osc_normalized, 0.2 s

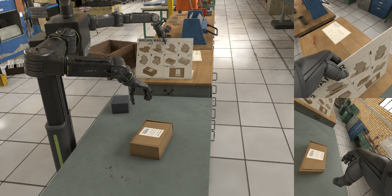R 398 -401 353, 0 0 -100, 82 58 0, 53, tips 13 7 104, 18 72 106, 4 72 105, -11 73 102, -23 74 92. L 596 582 336, 19 -51 -84, -36 -83 42, 3, tips 12 -30 105, 18 -47 106, 3 -45 106, -10 -43 102, -23 -54 92. Base. Camera 431 -1538 900, 0 90 -43, 100 -3 -6

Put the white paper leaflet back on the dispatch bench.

[0.000, 0.000, 0.000, 0.000, 0.000, 0.000, -0.30, 0.000, 0.000, 0.000, 0.000, 0.000, 0.000, 0.000, 0.000, 0.000, 0.000, 0.000, 0.000, 0.000, 0.000, 0.000, 0.000, -0.009, 0.005, 0.014, 0.003, 0.000, 1.00, 0.002, -0.020, 0.000, 0.000, 0.016, 0.002, 0.000, 0.000, 0.000, 0.000, 0.000, 0.000, -0.001, 0.023, 0.000, 0.000, 0.000, 0.000]
